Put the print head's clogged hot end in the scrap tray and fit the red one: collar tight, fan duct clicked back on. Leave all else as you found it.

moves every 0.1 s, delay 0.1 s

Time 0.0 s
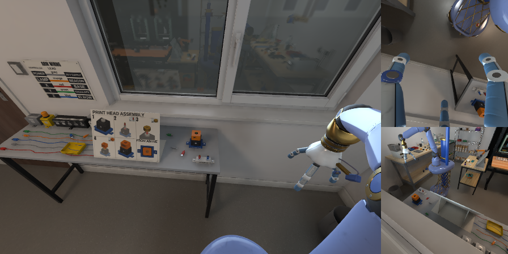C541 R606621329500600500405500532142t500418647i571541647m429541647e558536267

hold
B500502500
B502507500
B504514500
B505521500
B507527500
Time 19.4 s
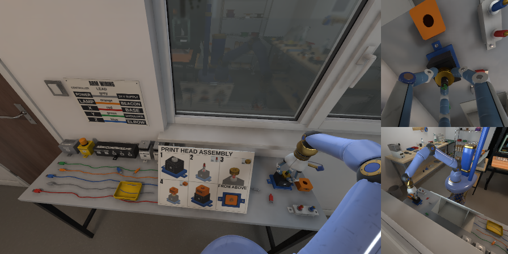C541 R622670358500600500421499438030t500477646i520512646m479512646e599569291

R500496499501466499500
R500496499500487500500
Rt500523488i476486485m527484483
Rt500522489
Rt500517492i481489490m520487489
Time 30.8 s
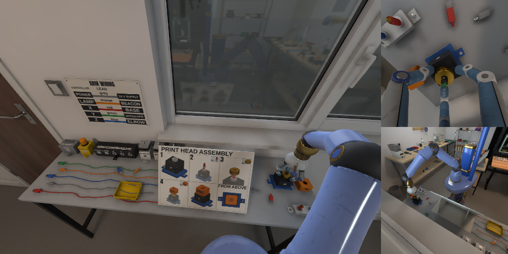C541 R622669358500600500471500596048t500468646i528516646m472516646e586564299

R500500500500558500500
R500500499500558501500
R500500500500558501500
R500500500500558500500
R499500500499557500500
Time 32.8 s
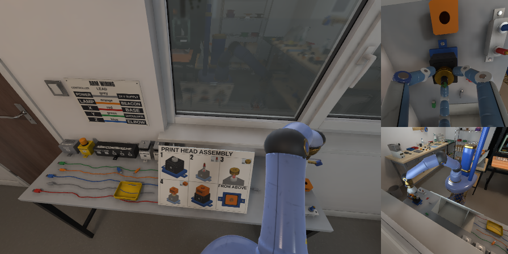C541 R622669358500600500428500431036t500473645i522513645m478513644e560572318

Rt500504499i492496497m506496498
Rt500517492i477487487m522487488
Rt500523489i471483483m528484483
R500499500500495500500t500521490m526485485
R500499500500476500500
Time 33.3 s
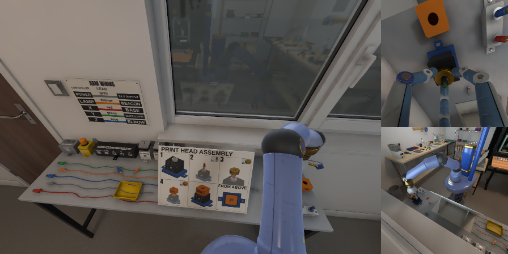C541 R622669358500600500420500440031t500476645i520512645m480511645e559573319

R500499500500455500500t500521490i474483484m526486485
R500499500500444500500t500523489i472482482m528485483
R500499500501442500500t500526486i469480478m531483479
R500499500501442500500t500528485i467478475m534481476
R500499500500442499500t500528484
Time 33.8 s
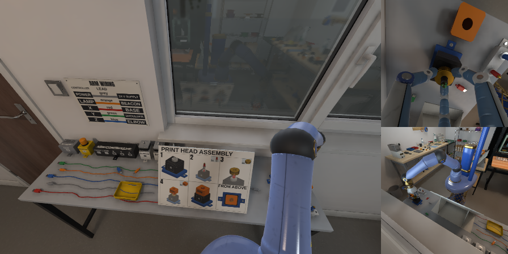C541 R622669358500600500484500401030t500476645i520512645m480511645e563570315

R500499501500442499500
R500499501500442500500
R500499500501442500500
R500499500501442500500
R500499500500442500500
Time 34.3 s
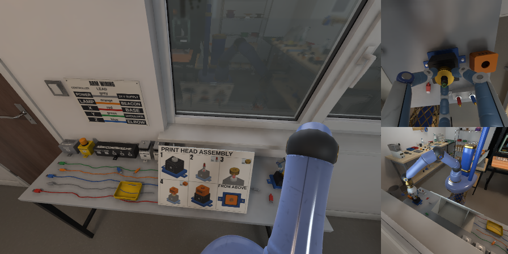C541 R622669358500600500578500438030t500477645i520512645m481511645e570566310

R500500501500442500500
R499500500500442500500t500527485i466477474m532480476
R499500500500442500500
R499500500500442500500
R499500500501442500500
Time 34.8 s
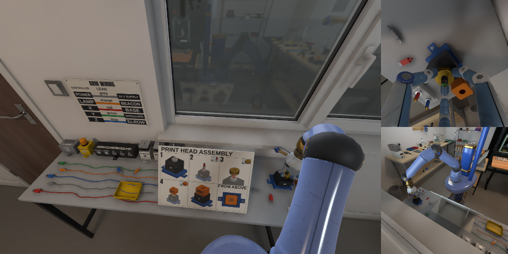C541 R622669358500600499592500539029t500477645i520512645m481511645e576564306

R499500500501442500500
R499500500500442500500
R499500500500442500500
R499500500500442500500
R499500500500442500500
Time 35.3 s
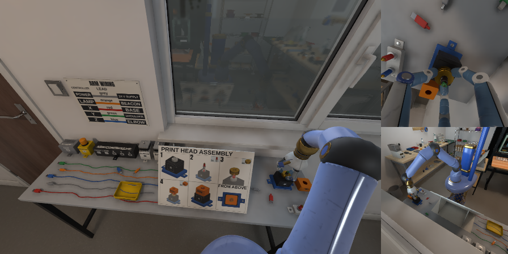C541 R622669358501600500510500599029t500477645i519512645m480511645e583563301

R499500500500442501500i468476473
R500500499500442501500
R500500499501442500500
R500500500501442500500
R500500500500442500500
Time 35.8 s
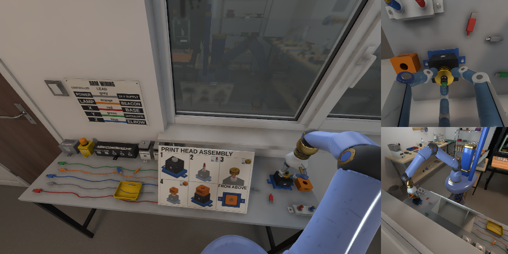C541 R622669358500600500425500566029t500477645i519512645m481511645e590565296

R500499500500443500500
R500499500500442500500
R500499500501442500500
R500498500501442500500
R500498500500442500500
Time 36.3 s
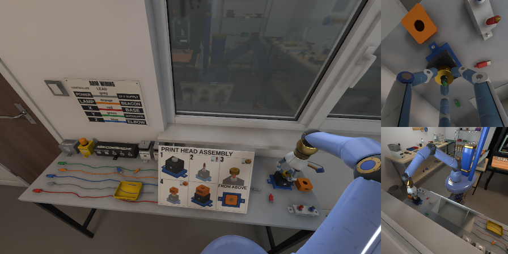C541 R622668358500600500410500456029t500477645i520511645m481511645e597567291

R500498500500446500500
R500499500500466500500
hold
R500500500500498500500
hold
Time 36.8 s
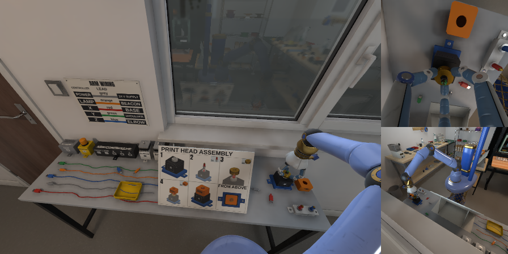C541 R622668358500600500462500407029t500477645i520511645m481511645e602570288

hold
Ri466478473m531480477
hold
hold
R500501500
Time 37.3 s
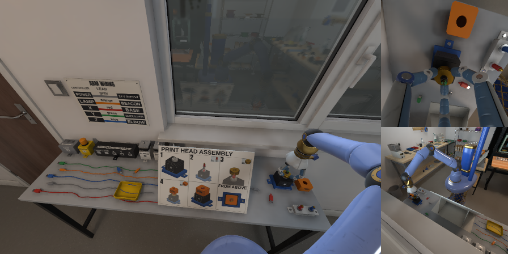C541 R622668358500600500463500407029t500477645i520511645m481511645e602570288

hold
hold
R500494500
R500486500e502497493
R500477499
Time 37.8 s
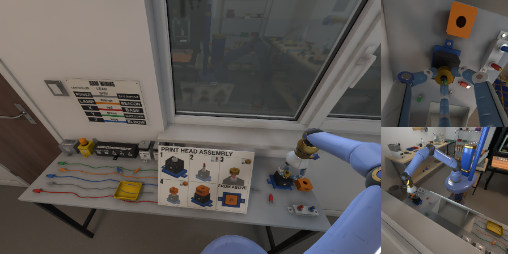C541 R622666358500600499463499407029t500476645i520511645m481511645e602569288

R500474498
R496479492500501500500
R492487484500503500500
R487495471500505500500
R482500461500506501500
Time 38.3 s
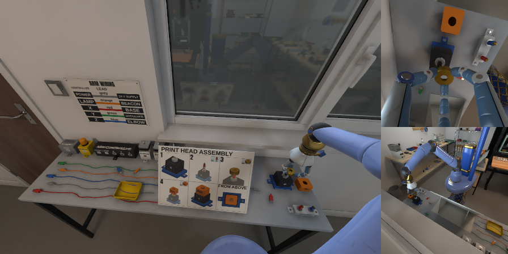C541 R620657353500600500460500408029t500476645i520511645m481511645e600563283

R479502455500507501500
R479503453500507500500
R479506453499507500500
R479510455499507501500m530480478
R483521464499506501500
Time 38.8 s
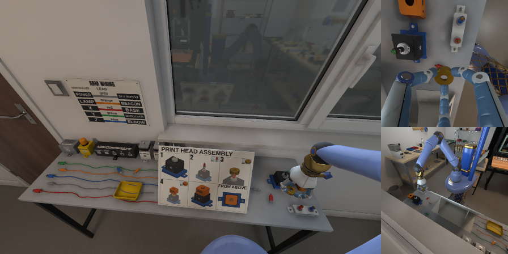C541 R609659330501600501449501414029t500476645i520511645m481511645e591549268

R488532474499504501500
R494542486499502501500
R497546494
R499541498
R499531499
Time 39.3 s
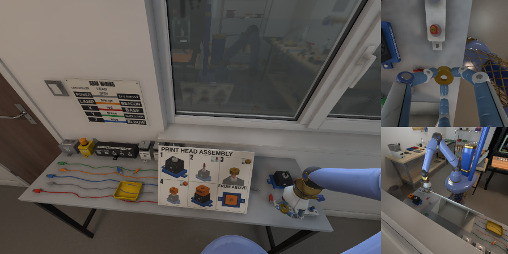C541 R604679320499600500444499417029t500476645i520511645m481510645e593551269

R500521500
R500514500
R500507500
hold
R500501500
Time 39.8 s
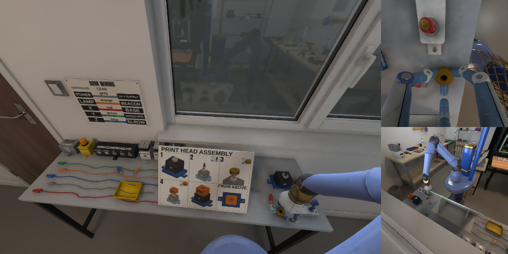C541 R604687320500600500444500417029t500476645i520511645m481510645e597557275

hold
Rt500521490i473482481m524484485
Rt500507497i490493495m509494496
Rt500499500i500500501m500500501
Rt500499500i501501500m499501500
Rt500499500i501501500m499501500
Rt500498500i501501499m499501499
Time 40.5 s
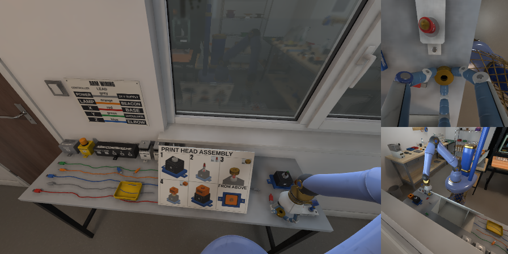C541 R604687320500600500444500417033t500474645i521512646m480511646e597557275

Rt500497500i502501500m498501500
Ri502501500
Rt500499500m498501500
Ri503501500m497502500
Rt500499501i503502501m497502501
Rt500498501m497502501
hold
